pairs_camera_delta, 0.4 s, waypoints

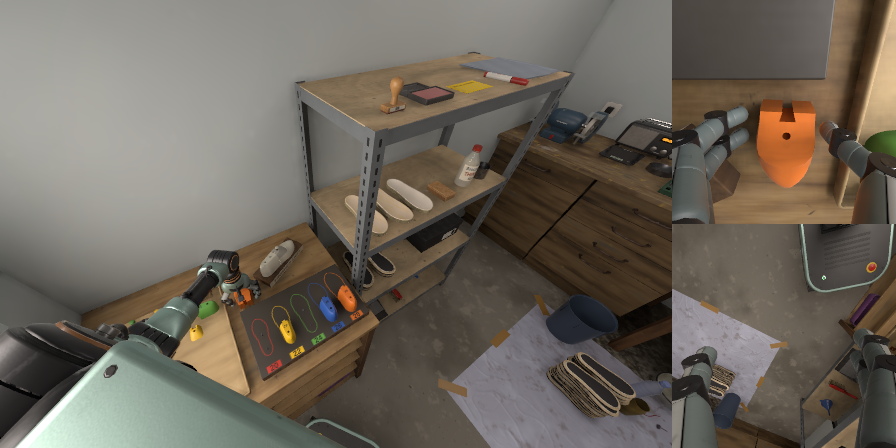R 309 559 493, 10 71 69, -87 -28 41, 126, tips 0 -75 146, 12 74 147, -12 74 147. L -343 278 892, 0 70 72, -88 34 -33, 68, tips 0 43 145, 12 -42 147, -12 -42 147. Base. Camera 1680, 0 -70 -72

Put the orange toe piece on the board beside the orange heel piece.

R: position x=-1 y=+0 z=+0 rotation rx=-0.3 ry=+0.1 rz=+0.5 index index_x=+0 index_y=+0 index_z=+0 middle middle_x=+0 middle_y=+0 middle_z=+0 | L: position x=-2 y=+3 z=+3 rotation rx=+0.3 ry=-0.2 rz=+0.1 grip=+1 thumb thumb_x=+0 thumb_y=+0 thumb_z=+0 index index_x=+0 index_y=-1 index_z=+0 middle middle_x=+0 middle_y=+0 middle_z=+0 | base forward=+0 left=+0 turn_left=+0.0
